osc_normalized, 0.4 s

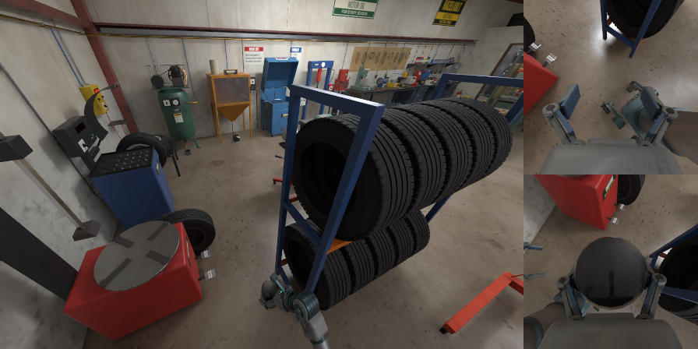R 384 -101 1026, 53 46 -71, 65 -76 0, 79. L 251 135 836, 55 -46 -70, -64 -77 0, 96. Base. Head -10 35. Camera 70 -16 1870, 81 -14 -57, -17 -98 0

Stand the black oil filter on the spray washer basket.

[0.000, 0.000, 0.000, 0.000, 0.000, 0.000, -0.44, 0.000, 0.000, 0.000, 0.000, 0.000, 0.000, -1.00, 0.634, -0.008, 0.058, 0.000, 0.000]
